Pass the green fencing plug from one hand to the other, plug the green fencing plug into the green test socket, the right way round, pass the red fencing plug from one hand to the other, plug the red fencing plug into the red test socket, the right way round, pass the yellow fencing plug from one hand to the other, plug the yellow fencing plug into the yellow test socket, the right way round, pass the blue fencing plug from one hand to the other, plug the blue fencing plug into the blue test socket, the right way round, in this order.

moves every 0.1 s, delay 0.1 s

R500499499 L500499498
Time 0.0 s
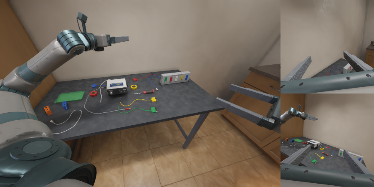C537 R584560331441507581581496559128e640617221 L468524415549507587587492451128e365561331 E529538

R500497499 L500497498
R500493498e500494501 L500492498e502495502
R500485498e499487500 L500485498e502488502
R500477498e499478500 L500477498e501479501
R500470498e500472501 L500470498e503475503
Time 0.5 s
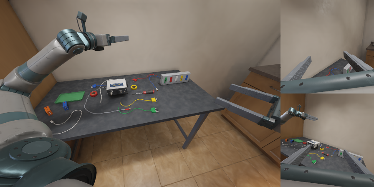C537 R584559331441507581581496559128e640615221 L468523415549507587587492451128e366560331 E529538

R500465498e502468503 L500464498e505475506
R501466499e502469503 L500465499e505475506
R501469499e501471502 L500468499e504476504
R500472499e500473501 L500471499e502475502
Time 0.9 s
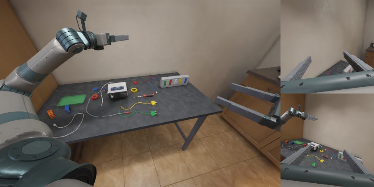C537 R584558331441507581581496559128e641616222 L468522415549507587587492451128e366561332 E529538

R500472498e499474501 L500472498e502475502
R500472498e499474501 L500472498e501474502
R500473498e499474500 L500472498e501475502
R500472499e500473500 L500472498e502475502
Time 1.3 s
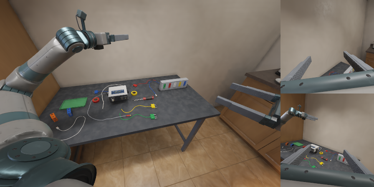C537 R584558331441507581581496559128e641614222 L468522415549507587587492451128e366560332 E529538

R500472499e500473500 L500472498e502474502
R500472499e500473501 L500472498e502474502
R500473498e499474501 L500472498e502475502
R500475498e499475499 L500474498e500474500
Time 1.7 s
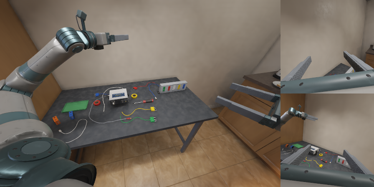C537 R584558331441507581581496559128e641615222 L467522415549507587587492451128e366562332 E529538

R500479498e497478497 L500479498e498473497
R500486498e498485497 L500486498e498481498
Le499491499
hold
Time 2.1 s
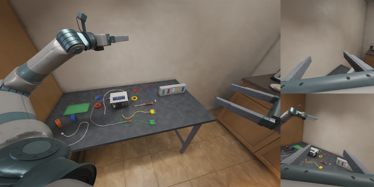C537 R584560331441507581581496559128e640617221 L467524415549507587587492451128e365561330 E529538

hold
R501499499
B503499501
B512497505
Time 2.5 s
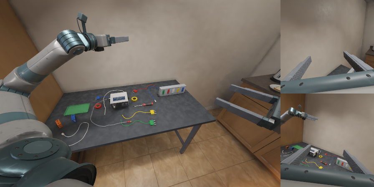C537 R584560331441507581581496559128e640617220 L468524415549507587587492451128e365561330 E529538

B523494511
B534490516
B544488520
R503500501 B551487522
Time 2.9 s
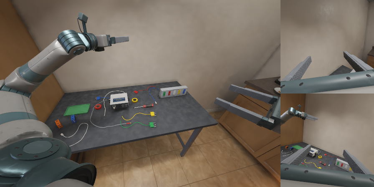C537 R584560332442507581581496559128e641617222 L468524415549507587587492451128e367562332 E529538

B554486524
B555485525
L498497496 B553486525
B548487522
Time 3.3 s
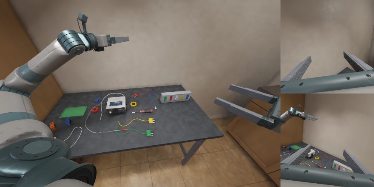C537 R584560331441507581581496559128e642616224 L468524415549507587587492451128e366561331 E529538

B542489519
B533491515
B522494510
B510497505
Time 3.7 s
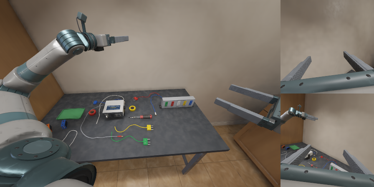C537 R583560331441507581581497559128e639616220 L467524414549508587587492451128e364561329 E529538

hold
hold
hold
hold
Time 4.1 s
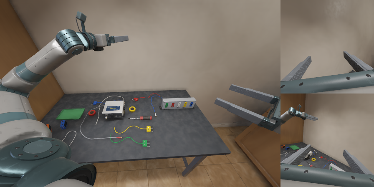C537 R583559330441507581581496559128e640616220 L467523414549507587587492451128e365560330 E529538

hold
hold
hold
hold
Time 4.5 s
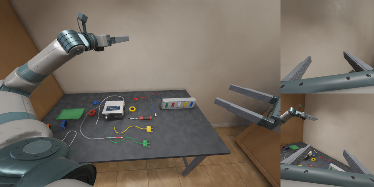C537 R584560331441507581581496559128e640616220 L468524415549507587587492451128e365561330 E529538

hold
hold
hold
R492510499499497497460
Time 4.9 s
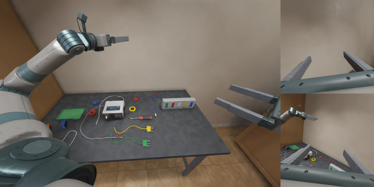C537 R584560331441507581581496559128e640617221 L468524415549507587587492451128e366561331 E529538

R482522499497494495460
R471537499495491491460
R464547500493489489500
R459555500492487486500
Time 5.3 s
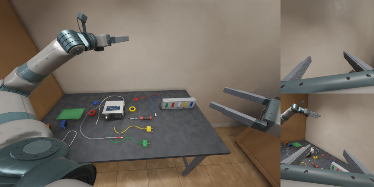C537 R579566331438512577577494563128e639617222 L468524415549507587587492451128e366561331 E529538

R456558500492486486460
R456559500492486485473
R456560499492485485500
R457560499491485485500
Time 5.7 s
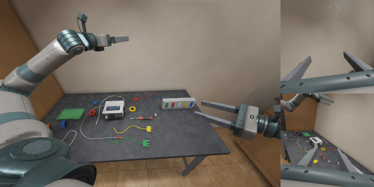C537 R563587332429531564564489576068e636620229 L468524415549507587587492451128e366561331 E529538

R457560499491485485500
R457559499491486485500
R458559499492486485500
R458558498492486485500
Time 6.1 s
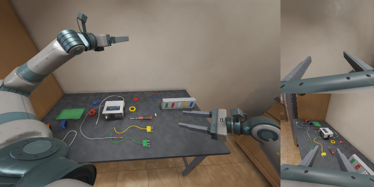C537 R548607333427549547548487587068e631621239 L468524415549507587587492451128e366561331 E529538

R459559498492486485500
R459558499491486485500
R460559499491486485500
R460558499491486485500
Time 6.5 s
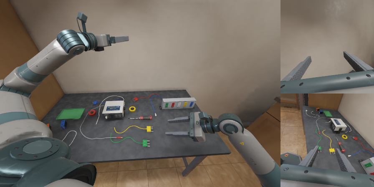C537 R536625333429563532533489594068e625622248 L468524415549507587587492451128e366561331 E529538

R461558499492486485500
R461556498492486486500e462504538
R464552499493487487500e461504535
R470544498494489489500
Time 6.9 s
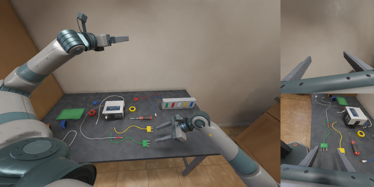C537 R521647333438577512513496599068e611624263 L468524414549507587587492451128e366561331 E529538

R477534499496491491500
R486521498497495494500
hold
hold
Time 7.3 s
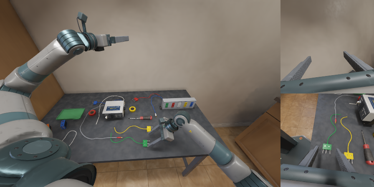C537 R514658333444583502504500600068e605624269 L468524414549507587587492451128e366561330 E529538

hold
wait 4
R501498498
hold
hold
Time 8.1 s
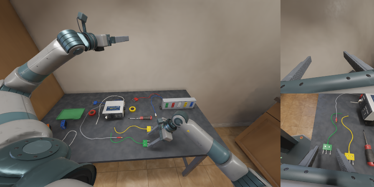C537 R514658333445584502504500600068e604624269 L468524414549507587587492451128e366561330 E529538

hold
R494507500
R488516500501499499500
R483524500
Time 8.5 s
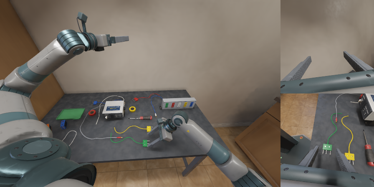C537 R513660333445584502504500600068e604624269 L468524414549507587587492451128e366561331 E529538

R482527501
R483526500
R486521499
R492513499
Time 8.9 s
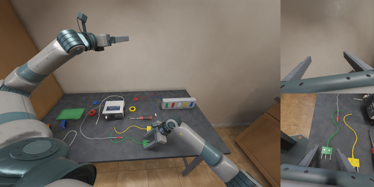C537 R506669333446584502503500600068e598628269 L468524414549507587587492451128e366561331 E529538

hold
R499502499
hold
R500499499500500500460
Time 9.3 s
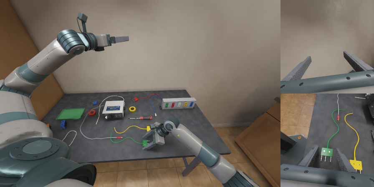C537 R505671333446584502503500600068e597629269 L468524414549507587587492451128e366561331 E529538

R500499499500500500460
R500499499500500500460
R500499499500500500490
R500499499500500500490
R500499499500500500490
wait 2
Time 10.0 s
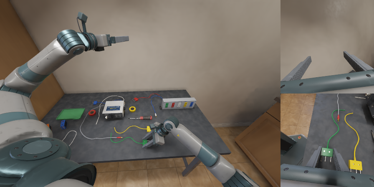C537 R505671333446584501503500600044e597629269 L468524414549507587587492451128e366561331 E529538

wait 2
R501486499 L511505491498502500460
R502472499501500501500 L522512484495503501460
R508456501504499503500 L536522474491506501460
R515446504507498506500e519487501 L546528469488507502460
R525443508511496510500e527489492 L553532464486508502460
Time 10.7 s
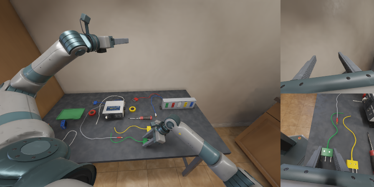C537 R507662334445583503502498600044e601625271 L475529409553513584585489448071e372566337 E529538

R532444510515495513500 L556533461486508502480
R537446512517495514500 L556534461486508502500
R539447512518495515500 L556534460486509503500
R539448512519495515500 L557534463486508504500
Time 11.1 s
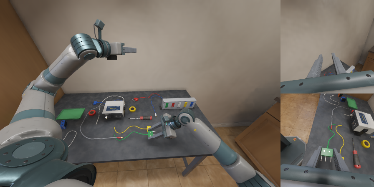C537 R517644338434574513499481598044e612623264 L493540397560527576580482443036e386571348 E529538

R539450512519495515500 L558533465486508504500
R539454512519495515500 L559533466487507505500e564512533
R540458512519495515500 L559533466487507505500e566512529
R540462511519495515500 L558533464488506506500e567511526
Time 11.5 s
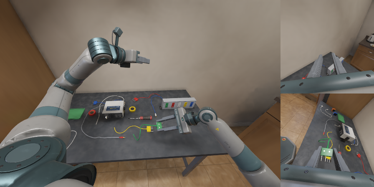C537 R530628342422558523498460592044e620622256 L512552386564541565576476440036e406575359 E529538

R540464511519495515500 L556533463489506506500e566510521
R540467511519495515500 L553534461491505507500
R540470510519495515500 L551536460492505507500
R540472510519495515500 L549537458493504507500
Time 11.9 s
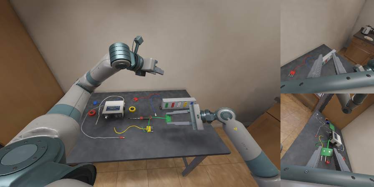C537 R541617346413540528500444583044e622623251 L528562376565552556574474438036e422577365 E529538

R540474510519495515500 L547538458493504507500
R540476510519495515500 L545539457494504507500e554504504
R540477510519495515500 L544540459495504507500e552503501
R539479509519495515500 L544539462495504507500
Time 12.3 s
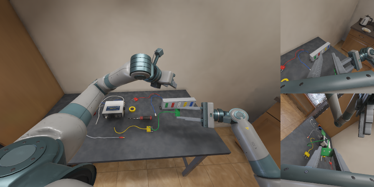C537 R556608350405516529508426567044e619626251 L546576361562562548573476437036e446580367 E529538

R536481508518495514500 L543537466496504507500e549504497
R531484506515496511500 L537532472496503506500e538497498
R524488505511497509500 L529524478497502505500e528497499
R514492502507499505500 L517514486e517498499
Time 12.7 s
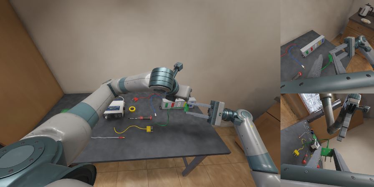C537 R568602353403496524517416552044e616625255 L559589350559569543573478435036e461580367 E529538

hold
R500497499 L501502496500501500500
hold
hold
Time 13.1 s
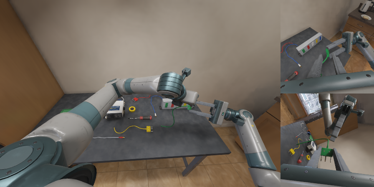C537 R571601353403491524519414548044e615625256 L563591348558570542573479434036e463579366 E529538

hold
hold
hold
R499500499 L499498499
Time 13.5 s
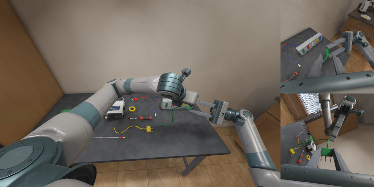C537 R571601353403491524519414548044e615625256 L563591348558570541572479434036e463580366 E529538

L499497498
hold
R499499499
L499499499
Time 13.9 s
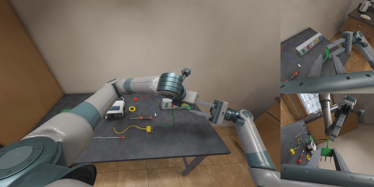C537 R571601353403492524519414548044e615625256 L563591348558570541572479434036e463579366 E529538

hold
hold
hold
hold
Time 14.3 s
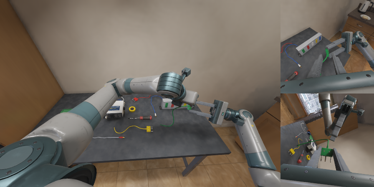C537 R571601353403492524519414548044e615625256 L563591348558570541572479434036e463579366 E529538

hold
hold
hold
hold
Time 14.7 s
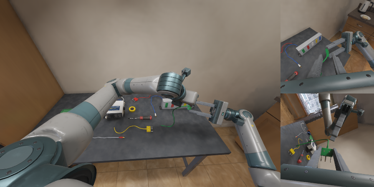C537 R571601353403492524519414548044e615625256 L563591348558570541572479434036e463579366 E529538

L506508504499503498500
L512516509498506497500
L518524514498507496500
L521526515499507496500
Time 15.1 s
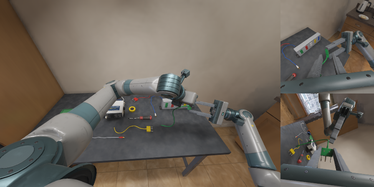C537 R571601353403492524519414548044e615625257 L566595350561570537569476431036e459583366 E529538

L521525513
R499499499 L518521510500503498500
L512513506
L506506502
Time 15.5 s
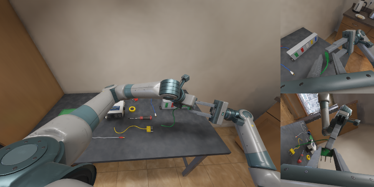C537 R571601353403492524519414548044e615625256 L572602354564568534565474429036e458588364 E529538

hold
hold
hold
L499499499500500500464
hold
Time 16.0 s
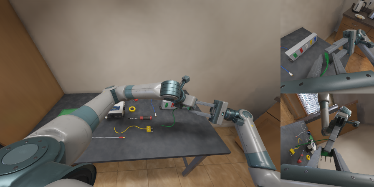C537 R571601353403492524519414548044e615625256 L573603355565568534565474428036e458589364 E529538

hold
hold
hold
hold
R499499499500499500524
